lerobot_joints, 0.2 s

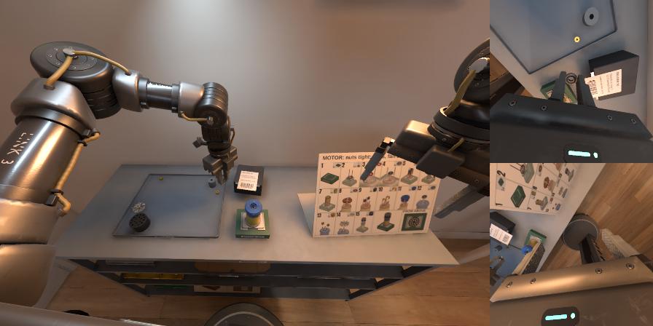R joints 150 41 -113 133 -74 44 -141, 359 -267 340, 0 0 -100, -64 -77 0, 110. L joints 111 16 -113 100 -70 17 49, 524 130 145, 0 0 -100, 83 -56 0, 21. Torso joints 687. Base. Camera 133 9 589, 73 8 -67, 11 -99 0
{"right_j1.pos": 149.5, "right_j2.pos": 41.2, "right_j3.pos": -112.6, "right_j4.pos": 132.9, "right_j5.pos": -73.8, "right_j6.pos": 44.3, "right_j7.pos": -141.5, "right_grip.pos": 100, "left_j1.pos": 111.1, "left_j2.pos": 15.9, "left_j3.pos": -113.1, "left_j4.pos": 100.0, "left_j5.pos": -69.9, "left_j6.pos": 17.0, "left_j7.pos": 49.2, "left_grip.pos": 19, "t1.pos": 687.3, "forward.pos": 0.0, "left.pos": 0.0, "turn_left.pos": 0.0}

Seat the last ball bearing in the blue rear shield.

{"right_j1.pos": 149.6, "right_j2.pos": 41.3, "right_j3.pos": -112.6, "right_j4.pos": 132.8, "right_j5.pos": -73.9, "right_j6.pos": 44.4, "right_j7.pos": -141.5, "right_grip.pos": 100, "left_j1.pos": 113.5, "left_j2.pos": 11.8, "left_j3.pos": -109.6, "left_j4.pos": 104.4, "left_j5.pos": -70.3, "left_j6.pos": 18.6, "left_j7.pos": 71.6, "left_grip.pos": 0, "t1.pos": 686.6, "forward.pos": 0.0, "left.pos": 0.0, "turn_left.pos": 0.0}
